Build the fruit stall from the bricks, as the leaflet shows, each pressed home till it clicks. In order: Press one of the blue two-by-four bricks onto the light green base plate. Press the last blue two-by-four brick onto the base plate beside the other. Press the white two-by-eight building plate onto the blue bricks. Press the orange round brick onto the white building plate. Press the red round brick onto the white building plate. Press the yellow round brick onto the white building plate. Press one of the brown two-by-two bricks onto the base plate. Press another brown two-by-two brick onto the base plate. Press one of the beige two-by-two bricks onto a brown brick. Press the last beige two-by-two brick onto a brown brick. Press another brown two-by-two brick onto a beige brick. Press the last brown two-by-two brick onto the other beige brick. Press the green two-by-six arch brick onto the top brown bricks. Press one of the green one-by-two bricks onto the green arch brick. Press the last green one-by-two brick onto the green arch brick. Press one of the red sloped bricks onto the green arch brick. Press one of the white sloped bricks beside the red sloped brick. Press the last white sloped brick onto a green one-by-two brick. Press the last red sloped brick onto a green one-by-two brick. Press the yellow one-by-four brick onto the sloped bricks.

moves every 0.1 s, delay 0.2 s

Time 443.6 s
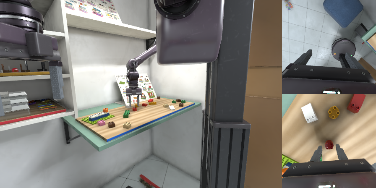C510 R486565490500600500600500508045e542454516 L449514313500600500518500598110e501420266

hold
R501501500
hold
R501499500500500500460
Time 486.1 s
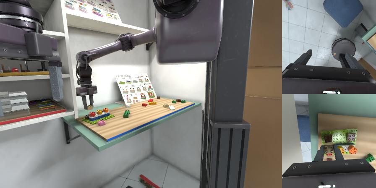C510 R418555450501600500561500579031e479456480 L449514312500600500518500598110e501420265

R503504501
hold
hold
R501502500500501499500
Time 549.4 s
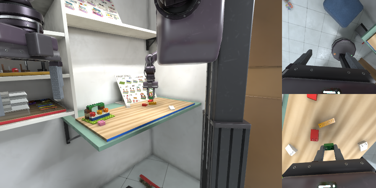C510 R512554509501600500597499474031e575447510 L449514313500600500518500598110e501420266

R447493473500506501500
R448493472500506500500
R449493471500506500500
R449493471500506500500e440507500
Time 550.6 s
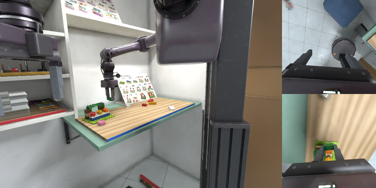C510 R442546469500600500586500448031e502453504 L449514313500600500518500598110e501420266

R454493464500506500500e454488453
R456495465500506501500e462500453
R465503470500505501500e470506458
R476513478500503501500e478511465
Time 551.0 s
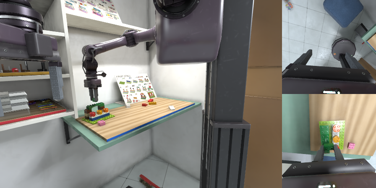C510 R421544454501600500580499440031e483448485 L449514312500600500518500598110e501420265

R488518489e488513478
R498520499e494513489
R501512502e498509495
hold
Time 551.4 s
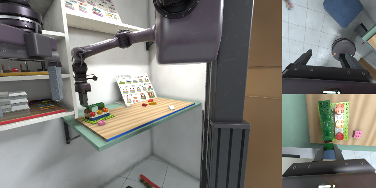C510 R414551447500600500579500438031e477453475 L449514312500600500518500598110e501420265

hold
hold
hold
hold
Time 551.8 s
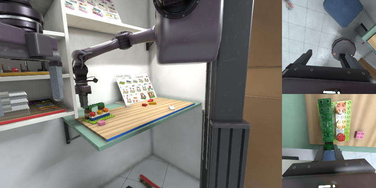C510 R414552447500600500579500438031e477454475 L449514312500600500518500598110e501420265

R502499502
R503499503
hold
hold
hold
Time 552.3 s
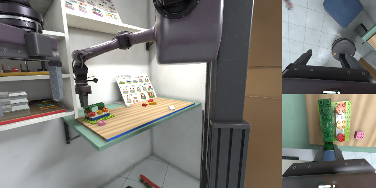C510 R414552448500600500579500438031e477453476 L449514312500600500518500598110e501420265

R503502502
R505504505
R505505504
R503504502
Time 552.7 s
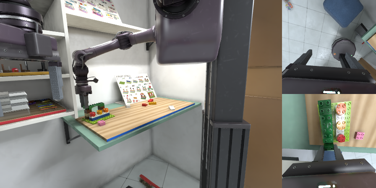C510 R415553449500600500579500438031e477454477 L449514312500600500518500598110e501420265

R501505501
R501508501
hold
hold
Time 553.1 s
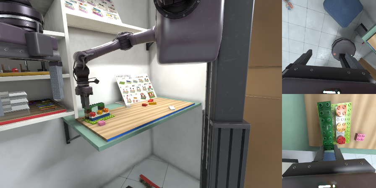C510 R415554449500600500579500438031e478454477 L449514312500600500518500598110e501420265

hold
hold
R501504501
R501501501
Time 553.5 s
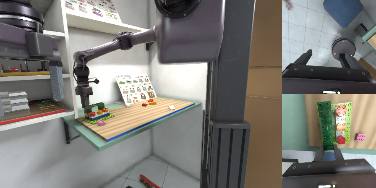C510 R415554449499600501579501438031e477455476 L449514312500600500518500598110e501420266

R500500501
R499500501
R499499501
R500500501
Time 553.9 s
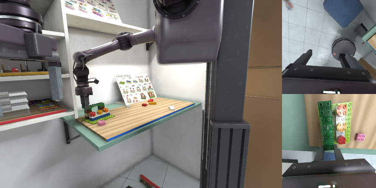C510 R415554449500600500579500438031e477455476 L449514312500600500518500598110e501420266

R501503501
R502506501
R502506501
hold
